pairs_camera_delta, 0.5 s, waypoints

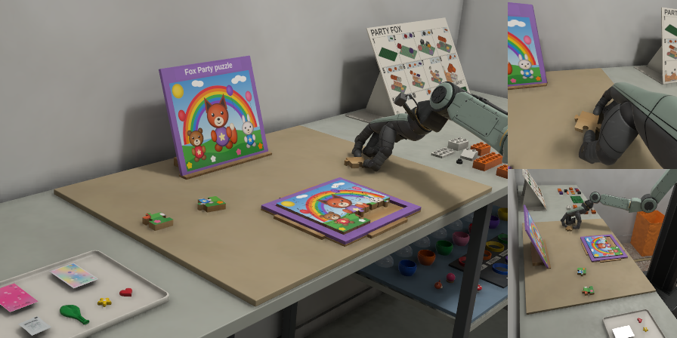R 251 -11 1721, -56 81 16, -25 -35 90, 21, tips 23 28 129, 23 83 130, 8 53 77, -14 51 69. Base. Camera 585, 6 -94 -35

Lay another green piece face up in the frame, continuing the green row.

position x=-4 y=-13 z=+4 rotation rx=+5.3 ry=-7.3 rz=-14.9 grip=-15 thumb thumb_x=+1 thumb_y=+10 thumb_z=-4 index index_x=+2 index_y=-11 index_z=-4 middle middle_x=+0 middle_y=+0 middle_z=+0 ring ring_x=+0 ring_y=+1 ring_z=-2 | base forward=+0 left=+0 turn_left=+0.0
